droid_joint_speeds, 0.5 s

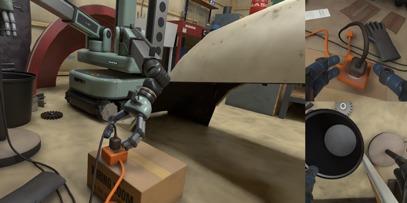R joints -20 105 259 0 -105 -70, 668 52 454, 0 0 -100, 0 100 0, 126, tips 0 -75 146, 12 74 147, -12 74 147. L joints 58 76 274 43 -55 24, 576 755 187, 70 5 -72, 16 -98 9, 56, tips 0 37 145, 12 -36 147, -12 -36 146. Torso joints 16. Camera 937 1189 449, -73 -64 -24, -67 73 10

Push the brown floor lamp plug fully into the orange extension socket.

[0.00, 0.00, 0.000, 0.00, 0.00, 0.00, 0.00, 0.000, 0.000, 0.000, 0.000, 0.000, 0.000, 0.000, 0.000, 0.000, 0.08, 0.01, -0.049, 0.01, -0.07, -0.06, 0.55, 0.000, 0.000, 0.000, 0.000, 0.000, 0.000, 0.000, 0.000, 0.000, 0.000]
